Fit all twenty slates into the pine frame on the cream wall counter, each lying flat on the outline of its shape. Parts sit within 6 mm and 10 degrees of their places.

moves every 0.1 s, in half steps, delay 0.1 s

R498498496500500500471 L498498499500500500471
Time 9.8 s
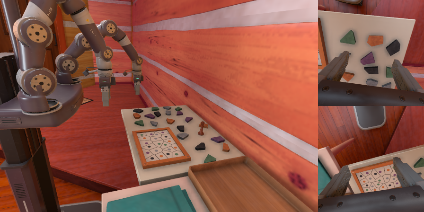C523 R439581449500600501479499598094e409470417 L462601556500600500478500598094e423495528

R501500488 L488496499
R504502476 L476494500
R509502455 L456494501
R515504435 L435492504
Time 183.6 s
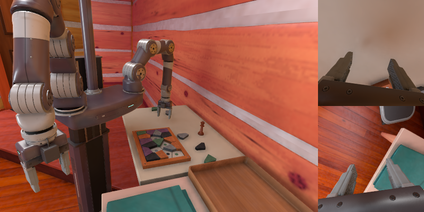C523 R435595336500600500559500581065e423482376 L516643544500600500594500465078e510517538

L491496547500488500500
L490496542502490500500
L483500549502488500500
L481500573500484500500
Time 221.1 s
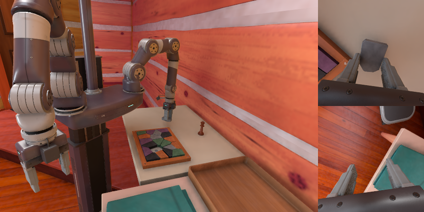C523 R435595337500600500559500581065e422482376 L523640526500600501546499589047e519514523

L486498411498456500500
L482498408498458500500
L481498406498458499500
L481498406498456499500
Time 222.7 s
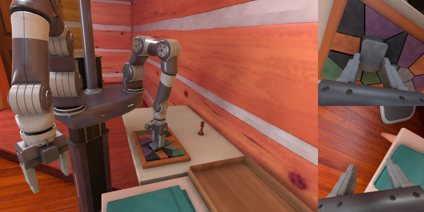C523 R434595336500600500559500581065e423482376 L506642451500600500439500579047e511515448

L500502498
hold
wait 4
L499498504
hold
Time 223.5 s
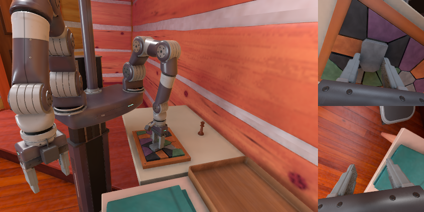C523 R435595336500600500559500581065e423482376 L506643450500600500438500578047e511516446

hold
hold
L499502504
L499504504
L499510502
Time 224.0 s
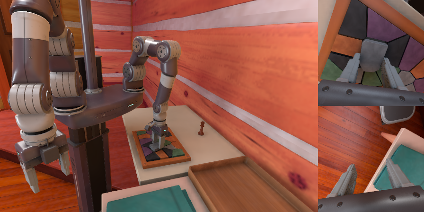C523 R435595336500600500559500581065e423482376 L506643451500600500438500578047e511517446

L499514502
L499514502
L499510502
L499504502
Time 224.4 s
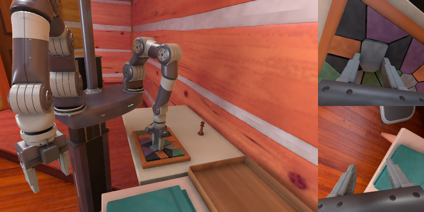C523 R435595336500600500559500581065e423482376 L506646451500600500438500578047e512520446

hold
hold
L499498502500500500510
L499498502500500500504
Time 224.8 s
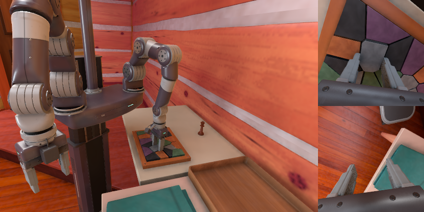C523 R434595336500600500559500581065e423482376 L506647451500600500438500578053e512521445

hold
hold
hold
L499490502
L501480504500502500500
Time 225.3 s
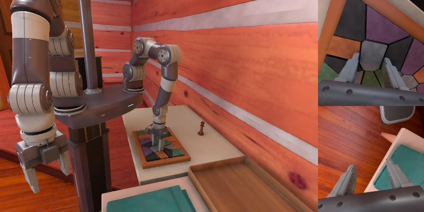C523 R435595336500600500559500581065e423482376 L506647451500600500438500578051e512521445

L504470507500504500500
L511466512500510500540
L522464523500520500540
L534464537500528500540
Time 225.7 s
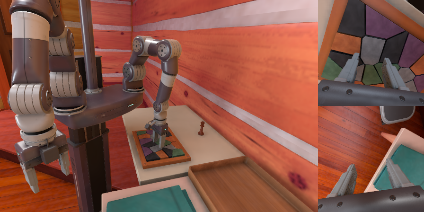C523 R434595336500600500559500581065e423482376 L508640453500600500443500582051e513512451

L545464549500538500540
L553460555500546500540
Re500500502 L556452558502550500540e515454570
L557444558502550500510
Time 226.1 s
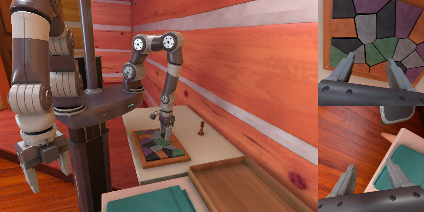C523 R435595336500600500559500581065e423482376 L517632462500600499466501594085e516506463

L557440558502548500500e488450569
L556440558500548500500e478458563
L557438558500550500500e471462559
L558440560502550500500e479466548
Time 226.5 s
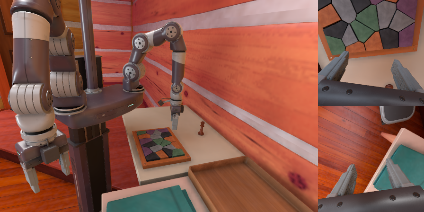C523 R435595336500600500559500581065e422482376 L531618476500600499508501600094e513493481

L558440560502548500500e483472541
Re500502500 L556442558502548500500e486474536
L550448554502544500500
L542456543502536500500
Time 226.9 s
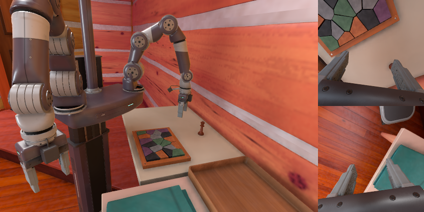C523 R435595336500600500559500581065e423482376 L542607487500600499540501592094e510488488

L530468530502524500500
L517480519502516500500
L507490511
hold
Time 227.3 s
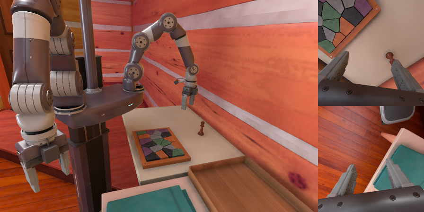C523 R435595336500600500559500581065e422482376 L549599494500600500558500581094e509486491

hold
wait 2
L498500500
L498500499
hold
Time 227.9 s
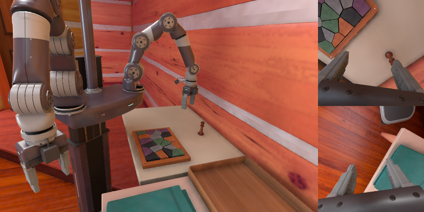C523 R435595336500600500559500581065e423482376 L549599494500600500559500581094e509486491

hold
hold
hold
hold
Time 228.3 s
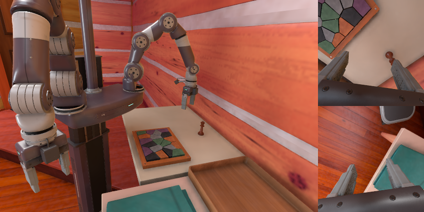C523 R435595336500600500559500581065e423482376 L549599494500600500558500581094e509486491

hold
hold
hold
hold
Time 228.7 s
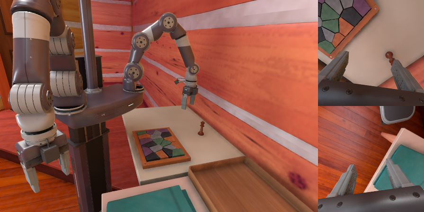C523 R435595336500600500559500581065e423482376 L549599494500600500558500581094e509486491

done
